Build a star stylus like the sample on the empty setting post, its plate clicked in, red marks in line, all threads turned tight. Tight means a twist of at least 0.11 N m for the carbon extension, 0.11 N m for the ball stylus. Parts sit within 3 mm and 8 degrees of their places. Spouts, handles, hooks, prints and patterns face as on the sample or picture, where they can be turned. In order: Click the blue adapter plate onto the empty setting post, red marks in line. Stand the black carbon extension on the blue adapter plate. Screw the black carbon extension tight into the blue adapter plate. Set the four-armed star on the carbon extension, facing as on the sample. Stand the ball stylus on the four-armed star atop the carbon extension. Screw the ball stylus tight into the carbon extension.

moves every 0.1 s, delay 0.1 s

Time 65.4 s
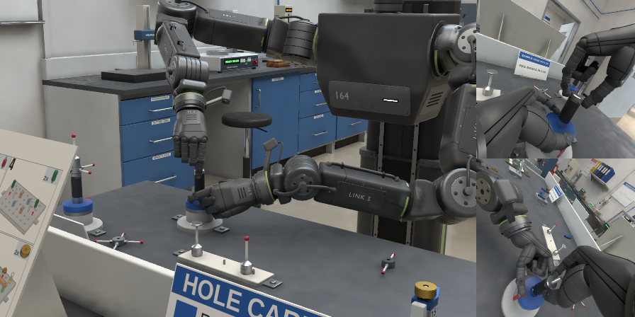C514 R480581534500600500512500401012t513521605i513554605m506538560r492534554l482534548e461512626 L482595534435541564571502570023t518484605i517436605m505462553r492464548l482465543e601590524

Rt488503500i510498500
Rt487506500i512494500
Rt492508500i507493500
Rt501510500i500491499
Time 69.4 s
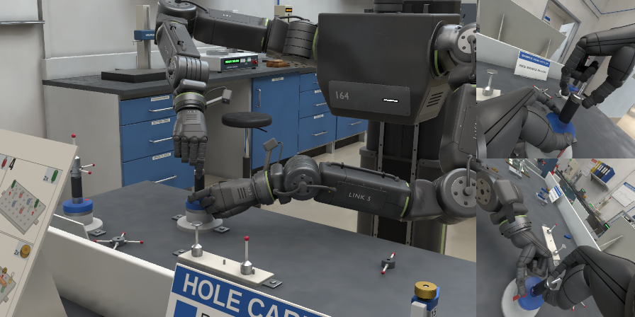C514 R480581534500600500512500401014t512521605i514556605m506538560r492534554l482534548e461512626 L482595534435541564571502570023t518484605i517436605m505462553r492464548l482465543e601590524

Rt488506500i512494500
Rt494508500i506493500
Rt502510500i499490499
Rt509513499i493487496
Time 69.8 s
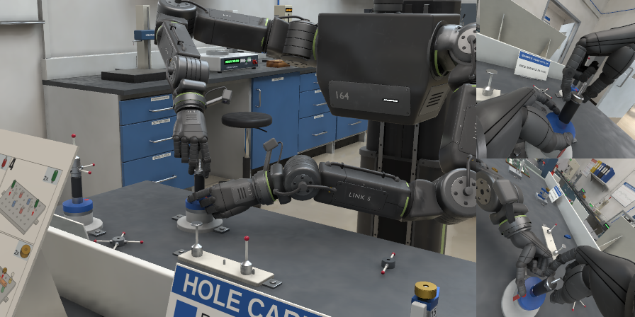C514 R480581534500600500512500401005t500527605i526550605m506538560r492534554l482534548e461512626 L482595534435541564571502570023t518484605i517436605m505462553r492464548l482465543e601590524

Rt510512498i493487495
Rt511507499i494491496
hold
Rt511508499
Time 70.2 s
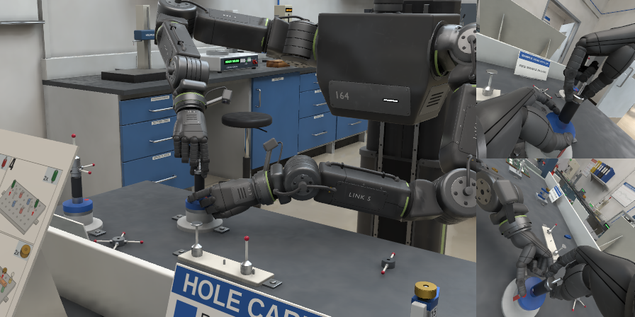C514 R480581534500600500512500401001t503529605i522548605m506538560r492534554l482534548e461512626 L482595534435541564571502570023t518484605i517436605m505462553r492464548l482465543e601590524

Rt511509497i496490495
Rt511511496i495489495
Rt511511496
Rt510513496i496488495
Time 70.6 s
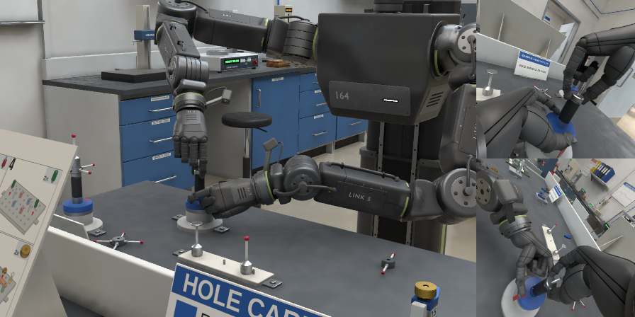C514 R480581534500600500512500401005t507526605i518550605m506538560r492534554l482534548e461512626 L482595534435541564571502570023t518484605i517436605m505462553r492464548l482465543e601590524

Rt509514496
Ri500488496
Rt503498499i499503500
R500500500t502495499i499506500
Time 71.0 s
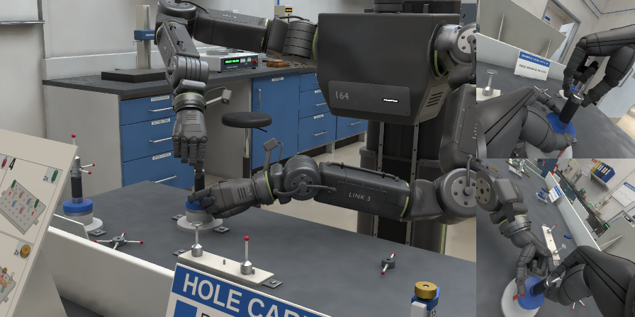C514 R480581534500600500512500401007t512525605i513551605m506538560r492534554l482534548e461512626 L482595534435541564571502570023t518484605i517436605m505462553r492464548l482465543e601590524

Rt501496500i500505500
Rt496498500i505503500
Rt490502500i510498500
Rt487506500i512495500
